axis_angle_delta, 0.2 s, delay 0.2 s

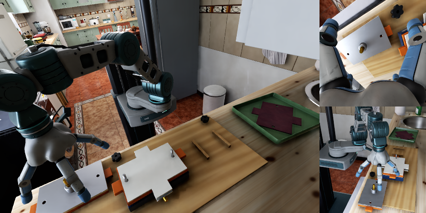R 445 -333 119, -1 1 -100, 96 29 0, 160, tips 0 -107 149, 107 0 149, 0 107 149, -107 0 149. Base. Camera 798 -184 484, -76 31 -58, 45 89 -11

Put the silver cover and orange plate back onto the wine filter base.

position: -1.3 -3.6 -1.0; rotation: -0.01 0.00 -1.00 15.5; thumb: 0.0 -0.1 0.0; index: 0.0 0.0 0.0; middle: 0.0 0.0 0.0; ring: 0.0 0.0 0.0
base: 0.0 0.0 0.0
